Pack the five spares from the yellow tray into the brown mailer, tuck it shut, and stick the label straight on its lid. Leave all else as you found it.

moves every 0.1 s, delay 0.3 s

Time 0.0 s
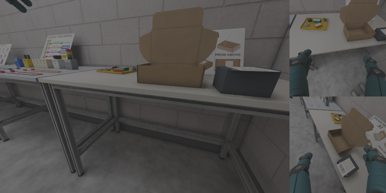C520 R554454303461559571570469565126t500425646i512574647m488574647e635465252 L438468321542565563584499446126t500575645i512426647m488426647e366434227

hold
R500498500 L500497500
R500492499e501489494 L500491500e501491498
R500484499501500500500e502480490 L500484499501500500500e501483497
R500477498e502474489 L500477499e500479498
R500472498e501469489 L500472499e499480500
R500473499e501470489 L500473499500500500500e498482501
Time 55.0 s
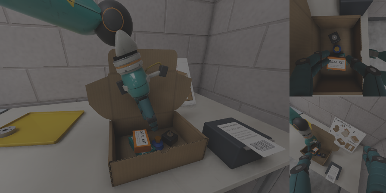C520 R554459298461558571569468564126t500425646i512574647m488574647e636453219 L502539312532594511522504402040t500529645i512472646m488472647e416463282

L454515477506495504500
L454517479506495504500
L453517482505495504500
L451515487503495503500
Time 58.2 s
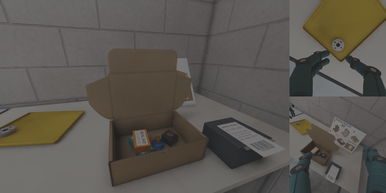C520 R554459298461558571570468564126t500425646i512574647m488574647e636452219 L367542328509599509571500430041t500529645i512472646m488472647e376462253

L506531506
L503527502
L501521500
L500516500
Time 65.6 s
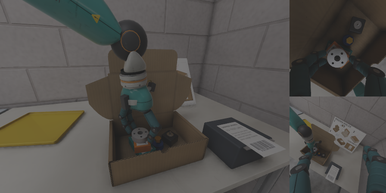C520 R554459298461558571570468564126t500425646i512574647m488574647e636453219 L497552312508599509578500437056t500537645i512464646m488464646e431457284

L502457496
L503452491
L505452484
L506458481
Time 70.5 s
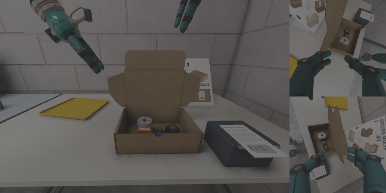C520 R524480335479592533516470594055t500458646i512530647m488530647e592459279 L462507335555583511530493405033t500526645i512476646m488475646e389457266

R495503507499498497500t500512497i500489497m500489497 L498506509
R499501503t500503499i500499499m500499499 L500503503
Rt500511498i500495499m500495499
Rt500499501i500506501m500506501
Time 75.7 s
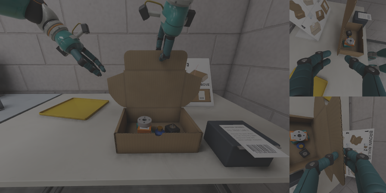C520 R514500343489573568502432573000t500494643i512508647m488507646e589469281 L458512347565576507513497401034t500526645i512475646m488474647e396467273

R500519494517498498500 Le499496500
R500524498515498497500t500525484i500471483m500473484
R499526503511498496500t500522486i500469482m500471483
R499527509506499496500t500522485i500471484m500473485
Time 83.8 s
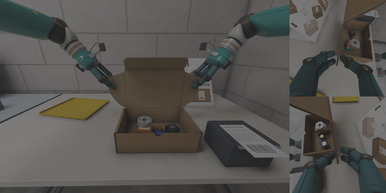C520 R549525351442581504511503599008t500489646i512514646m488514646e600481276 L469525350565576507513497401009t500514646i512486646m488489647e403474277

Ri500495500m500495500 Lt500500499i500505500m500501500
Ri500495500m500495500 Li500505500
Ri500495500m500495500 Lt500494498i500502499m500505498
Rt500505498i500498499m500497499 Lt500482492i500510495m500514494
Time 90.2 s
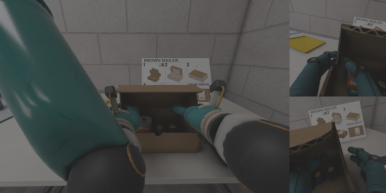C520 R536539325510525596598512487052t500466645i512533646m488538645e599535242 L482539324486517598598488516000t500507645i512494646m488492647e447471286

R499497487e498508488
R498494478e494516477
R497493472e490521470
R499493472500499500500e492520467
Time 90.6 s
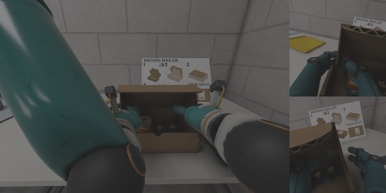C520 R536538324510525596598512487050t500466645i512533646m488534646e599535242 L482539324486517598598488516000t500507645i512494646m488492647e447471286

R506496476500496499500e504512466
R513499484499492497500e519501468
R516503493499488495500e532489473
R516507500499484494500e538480477
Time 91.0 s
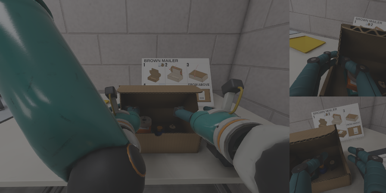C520 R535536313509525596598512487050t500466645i512533646m488533647e596543230 L482539324486517598598488516000t500507645i512494646m488492647e447472286

R516509505499483494500e537477479
R515509507498482494500e533476482
R514507508497482493500e530474489 Lt500474484i500522488m500527484
R513505507497483493500
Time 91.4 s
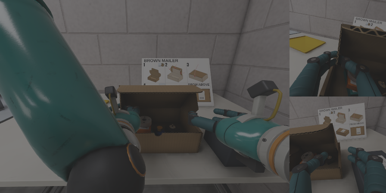C520 R541537309495526596600505504050t500466645i512533646m488533647e608539218 L482539324486517598598488516000t500507645i512494646m488492647e447472286

R511502506496483493500
R510497506494484492500
R509493505492485491500
R507490504491485491500
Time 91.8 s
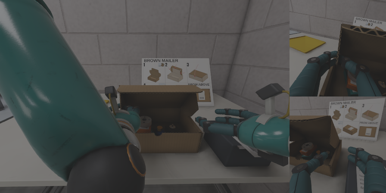C520 R546540312473532591595496530050t500466645i512533646m488533647e621527214 L482539324486517598598488516000t500507645i512494646m488493646e447472286

R506487503490486491500
R505485502490487491500
R504482502489488491500
R504480502488488491500
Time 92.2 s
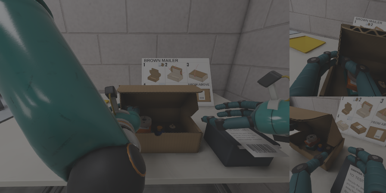C520 R549537314458545579585489552050t500466645i512533646m488533647e633503223 L482539324486517598598488516000t500507645i512494646m488493646e447472286

R503478501488489490500
R500477501488489490500
R497477500488489490500
R495478500488488490500
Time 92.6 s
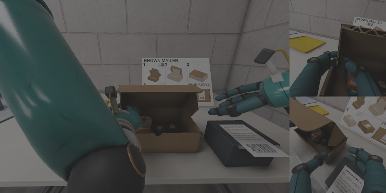C520 R551530314452562562572487568050t500466645i512533646m488533647e636476232 L482539324486517598598488516000t500507645i512494646m488493646e447472286

R492479501488488490500
R489480502489488490500
R486481503490487490500
R482483503490487490500
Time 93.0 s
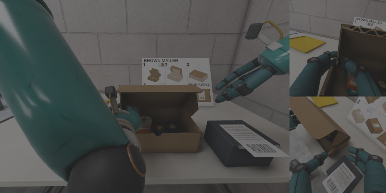C520 R550521314454578543559490580050t500466645i512533646m488533647e632467239 L482539324486517598598488516000t500507645i512494646m488493646e447472286

R477485504491487489500
R471488506492487489500
R464491508493486490500e456494543
R457495509494485490500
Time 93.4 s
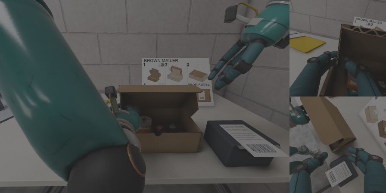C520 R544513314460589522541496591050t500466645i512533646m488533647e624466253 L482539324486517598598488516000t500507645i512494646m488493646e447472286

R452498511495485490500
R450503511496486490500
R453508510497487491500
R462512508497489493500
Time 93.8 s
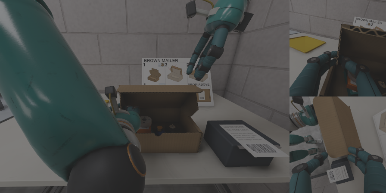C520 R530509317472596504521502598050t500466645i512533646m488533647e606464271 L482539324486517598598488516000t500507645i512494646m488493646e447472286

R478516505498494496500
R491518502500497498500
R498517500
R500513500
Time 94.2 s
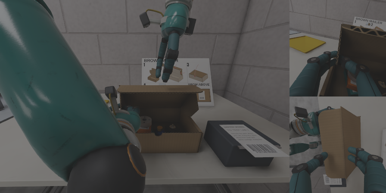C520 R510512321485599493502507600050t500466645i512533646m488533647e582464284 L482539324486517598598488516000t500507645i512494646m488493646e448472286

R500508500
Rt500500501
hold
Rt500499501
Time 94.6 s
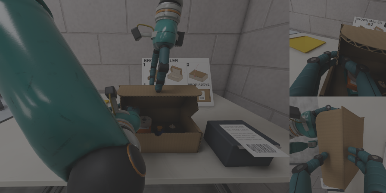C520 R508518321487599493499507600050t500466645i512533646m488533647e578468285 L482539324486517598598488516000t500507645i512494646m488493646e447472286

hold
Lt500482491i500515493m500518491
Lt500496498i500504498m500505498
Lt500501500i500499500m500499500
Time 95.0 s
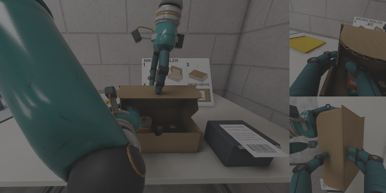C520 R508519321487599493499507600050t500466646i512533646m488533647e579468285 L482539324486517598598488516000t500507645i512494646m488492646e447472286

Lt500502500i500498500m500498500
Lt500503500i500497500m500497500
Lt500505500i500495500m500496500
Lt500508500i500491500m500493499
Lt500507500i500491500m500493499
Li500495500m500494499
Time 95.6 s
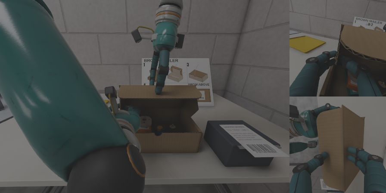C520 R508519321487599493499507600050t500466646i512533646m488533647e579468285 L482539324486516598598488516004t500510645i512490646m488489647e447472286

Li500499500
Rt500500499 Lm500501500
hold
L501500496m500503500
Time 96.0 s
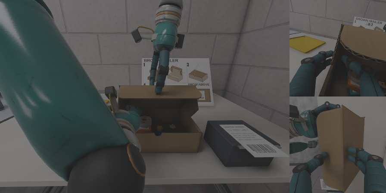C520 R508519321486599493500507600050t500466646i512533646m488533647e579468285 L482539324486517598598488516019t500517645i512482646m488480646e447472286

L502498486e511496499
L504496476m500502500e520492498
L505494471e527490496
L501494471499500500500e524489495
Rt500500501 L488492478496500501500e505484498
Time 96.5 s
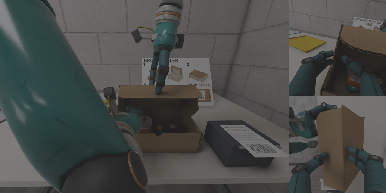C520 R508519321487599493500507600050t500466645i512533646m488533647e579468285 L483538320486517598598488516019t500518645i512483646m488481647e449471285

L473489488492501502500i500501500
L458486503488502503500
L451483515484502504500
R500500500 L453482522482503504500
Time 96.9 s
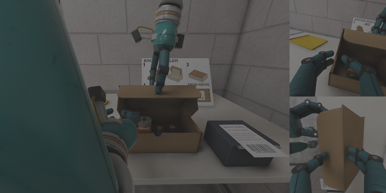C520 R508519321486599493499507600050t500466645i512533646m488533647e578468285 L480535310487520597598489516018t500518645i512483646m488483646e456466284

L461481526481503502500e432443474
Re501497500 L475479533480503500500e428458468
L491476539481504498500e438475469
L509474543483504495500e464486478
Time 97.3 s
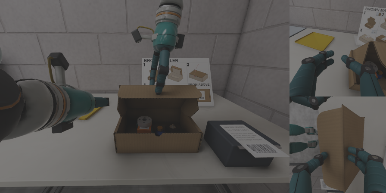C520 R508519321486599493499507600050t500465646i512533646m488533647e579468285 L461529316489542590599498513018t500518645i512483646m488483646e435444281

L523477543485504493500e494488490
L533480542486504492500e514488499
Rt500501500 L538488539486504491500e526494507
L540497536486505490500
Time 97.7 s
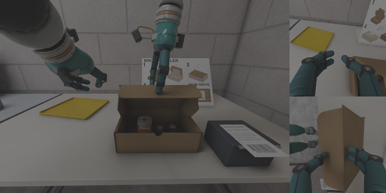C520 R508519321487599493499507600050t500466646i512533646m488533647e579467285 L460519333496564576600496509018t500518645i512483646m488483646e411432270

L540507531486507490500
L538519525486508489500
L536529520486508489500
L533537515487509490500
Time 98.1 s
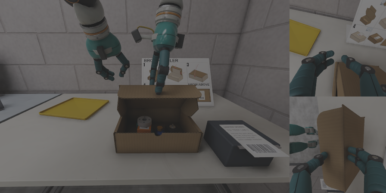C520 R508519321487599493500507600050t500466646i512533646m488533647e579467285 L476516349510579561599485504018t500518645i512483646m488483646e420429272

L533542511487510490500
Rt500501499 L533544509488509491500
L531544508489508492500
L528539506492506494500
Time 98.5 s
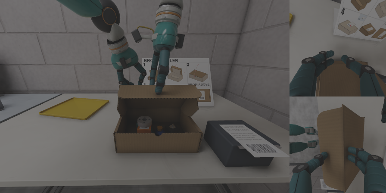C520 R508519321487599493499507600050t500466646i512533646m488533647e579467285 L492528356529586541595470496018t500518645i512483646m488483646e427447281

L522532504495504496500
L515521500
L508513496500500499500
L503507493
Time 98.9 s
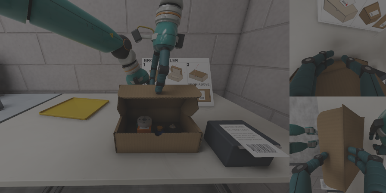C520 R508519321487599493499507600050t500466645i512533646m488533647e579467285 L506546358542588524591459492018t500518645i512483646m488483646e438472286

L500504492
Rt500500501 L500502495
L500501498
hold
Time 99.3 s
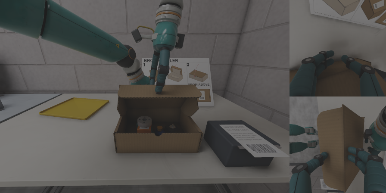C520 R508519321487599493499507600050t500466645i512533646m488533647e579467285 L509551356543587523590457492018t500518645i512483646m488483646e442478286

hold
hold
R499503500505500501500
R499505499510500501500
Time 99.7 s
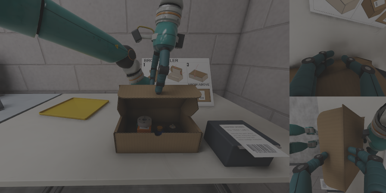C520 R508519321486599493499507600050t500466646i512533646m488533647e579467285 L509551355543587523590457492018t500518645i512483646m488483646e440477286

R500507498514500500500
R500509497516499500500
R500511497517499500500
R500512497518500501500
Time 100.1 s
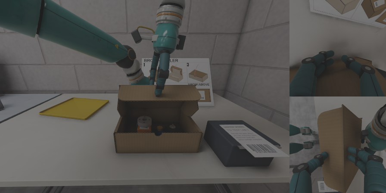C520 R508520321486599502499498600050t500466646i512533646m488533647e581467284 L509551356543587523590457492018t500518645i512483646m488483646e440477286

R500513498516500501500
R500514500513500500500
R500516503509500500500t500499500
R500518505505500500500
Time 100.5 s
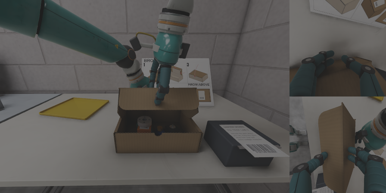C520 R508524320486595527499472596050t500466646i512533646m488533647e587468282 L509551356543587523590457492018t500518645i512483646m488483646e440477286

R500518506
R500518507500500500500t500501500e497507501
R500518508498500500500
R501517508t500503499i500499500m500498499
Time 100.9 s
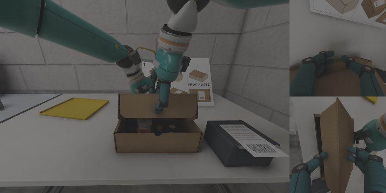C520 R508531321486592537499462593052t500465646i512533646m488533647e589471282 L509551356543587523590457492018t500518645i512483646m488483646e440477286

R501516502502501500500t500506499i500496500m500495499
R501514496506500500500
R501513493507500500500
R501511493506500500500
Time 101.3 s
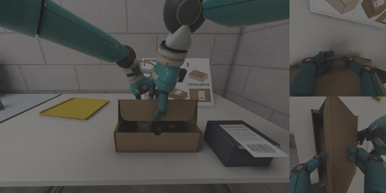C520 R508537323486592536499463593052t500464645i512533646m488533646e588475282 L509551356543587523590457492018t500518645i512483646m488483646e441477286

R500508495503500500500m500494500
hold
Ri500495499
hold
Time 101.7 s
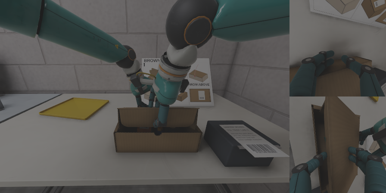C520 R508541321485588545499454589052t500465645i512534647m488535646e589478281 L509551356543587523590457492018t500518645i512483646m488483646e441477286

Rt500504500i500496500m500494500
R501502500496500499500t500501500i500499500m500498500
R501503501493500499500t500499500i500501500m500501500
R500503502491501500500t500499500i500502500m500502500
R500504502489501500500i500501500m500501500
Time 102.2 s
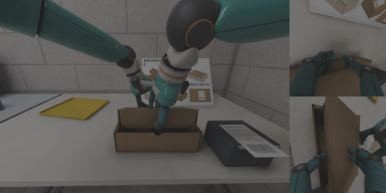C520 R508541321485588545499454589053t500465646i512534647m488536646e589478281 L509551356543587523590457492018t500518645i512483646m488483646e441477286

R501504499485500499500
R501504495482500499500t500502500i500499500e493497503
R501505491482500500500t500507499i500495499m500494500e493499503
R501507489482500500500i500493499 Lm500499500
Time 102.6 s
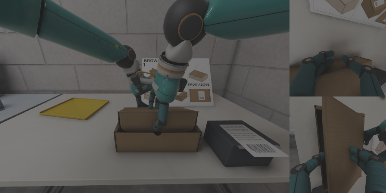C520 R508542321486593534499466594061t500460646i512537647m488540646e588478282 L509551356543587523590457492018t500518645i512483646m488483646e441478286

R501508489483501499500t500507499m500491500
R500508492484501499500t500506499i500496500m500490500
R500510495487500500500t500496501i500503501m500496501
R500510497491500500500
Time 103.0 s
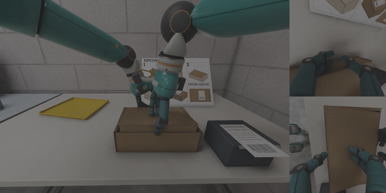C520 R508544316486598510499489599054t500466645i512534646m488541646e586477283 L509551356543587523590458492018t500518645i512483646m488483646e440477286

R500507499495500500500t500494501
R500507498i500502500 Lm500501500
hold
hold
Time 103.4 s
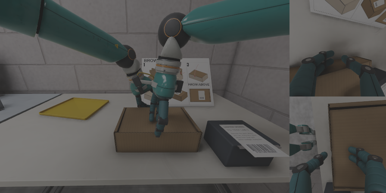C520 R508546315486599497499503600054t500464646i512535647m488536646e583480284 L509551356543587523590458492018t500518645i512483646m488482646e440477286

R501494499499500501500t500505500i500495500m500496502 L498489502
R502482499501499501500t500512500i500488500m500488501 L494477504
R504474501508498502500t500513500i500488500 L485469504499498500500
R506477501514497502500t500504499i500497499m500497499 L476470501497497500500
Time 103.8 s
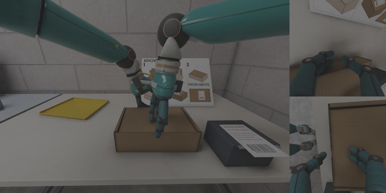C520 R508546315487599497499503600056t500463646i512536647m488536646e582480284 L509551355543587523590458492018t500518645i512483646m488483646e441478286

R508487502517496502500t500514495i500489497m500489497 L466477498496496500500
R508495502518496502500t500505498i500497499m500496499e521492491 L459482497496495499500
R508500502518496502500t500513497i500490498m500489498 L455488495495494499500
R508500502519496502500t500496502i500501501m500501501 L454490494495494500500
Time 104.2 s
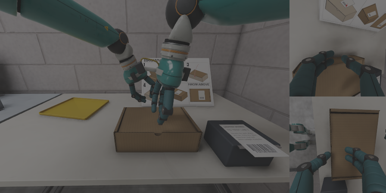C520 R510536315484598511496488599036t500473646i512526646m488527647e588475282 L501539357542588522590457495017t500518645i512483646m488483646e434470286

R509501501519496502500 L453492493495494500500
R509499501519496502500i500504502 L452491493495494500500e468488488
R508493499518496502500m500502501 L452491493495494500500
R507489497518496501500 L453491493495494500500
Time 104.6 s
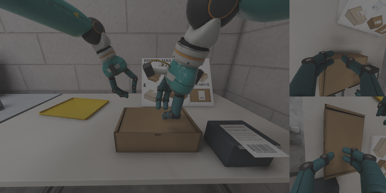C520 R514536317480591537491461591021t500481644i512520645m488520645e596474278 L482534354541589520590457506017t500518645i512483646m488483646e419464283

R507489495519496501500 L453491493496494500500
R506493494519496501500 L453492493496494500500
R506495495519496501500 L454492494495494500500
R506495495518496501500 L456492494495495500500
